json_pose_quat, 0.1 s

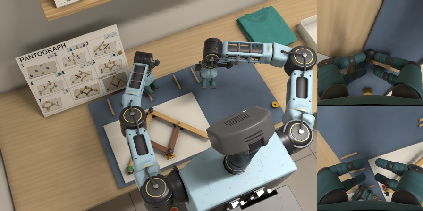R 474 -146 957, 0 0 -100, -94 34 0, 18, tips 19 -17 109, 19 17 109, -19 17 109, -19 -17 109. L 607 77 835, 0 1 -100, -91 -41 0, 14, tips 19 15 109, 19 -15 109, -19 -15 109, -19 15 109. Base. Camera -139 309 2242, 41 -16 -90, -39 -92 -1
{"right": {"position": [0.474, -0.146, 0.957], "rotation": [0.001, -0.574, 0.819, 0.002], "gripper": 0.018, "thumb": [0.019, -0.017, 0.109], "index": [0.019, 0.017, 0.109], "middle": [-0.019, 0.017, 0.109], "ring": [-0.019, -0.017, 0.109]}, "left": {"position": [0.607, 0.077, 0.835], "rotation": [0.003, -0.841, 0.541, 0.001], "gripper": 0.014, "thumb": [0.019, 0.015, 0.109], "index": [0.019, -0.015, 0.109], "middle": [-0.019, -0.015, 0.109], "ring": [-0.019, 0.015, 0.109]}, "base": [0.000, 0.000, 0.000]}

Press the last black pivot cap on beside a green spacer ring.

{"right": {"thumb": [0.019, -0.017, 0.110], "index": [0.019, 0.018, 0.108], "ring": [-0.019, -0.016, 0.108]}, "left": {"gripper": 0.005, "thumb": [0.019, 0.011, 0.109], "index": [0.019, -0.011, 0.109], "middle": [-0.019, -0.010, 0.109], "ring": [-0.019, 0.011, 0.109]}}
